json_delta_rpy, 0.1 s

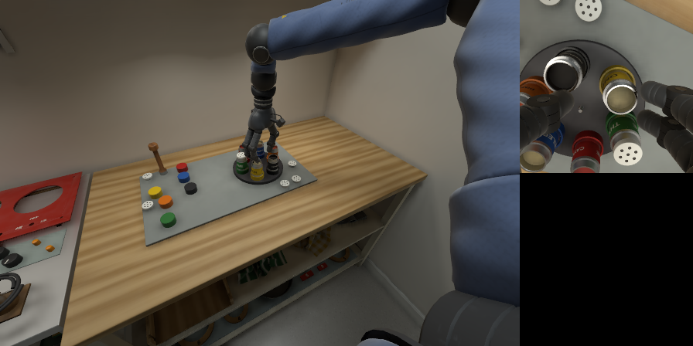R 749 -231 1000, -2 2 -100, -49 87 3, 61, tips 0 -43 177, 15 41 178, -15 41 178. Base. Camera 138 -32 1433, 73 -23 -64, -30 -95 0

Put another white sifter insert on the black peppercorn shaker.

{"arm": {"position": {"x": -13.0, "y": -13.4, "z": 0.2}, "rotation": {"roll": -0.4, "pitch": -0.2, "yaw": 3.6}}}
